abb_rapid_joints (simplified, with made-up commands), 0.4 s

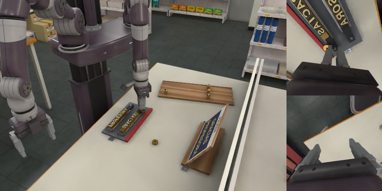R joints 55 51 -3 108 0 24 -55, 294 -521 173, -1 1 -100, 0 100 1, 94. L joints -42 41 49 89 13 1 89, 286 -14 45, 0 0 -100, -87 49 0, 18. Torso joints 882. Base. Camera 945 -686 751, -57 59 -57, 73 69 -2
T_ROB_R: MoveAbsJ [54.9,51.4,-2.6,107.8,-0.1,23.7,-54.8], v10, fine, tool0;
T_ROB_R: g_MoveTo 94.0;
T_ROB_L: MoveAbsJ [-41.8,41.3,48.9,89.1,13.0,0.7,89.3], v10, fine, tool0;
T_ROB_L: g_MoveTo 17.7;
Set_torso [882.2];
Set_base [0.0,0.0,0.0];

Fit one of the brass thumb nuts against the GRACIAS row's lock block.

T_ROB_L: MoveAbsJ [-41.6,40.7,48.9,89.2,13.1,1.4,88.8], v10, fine, tool0;
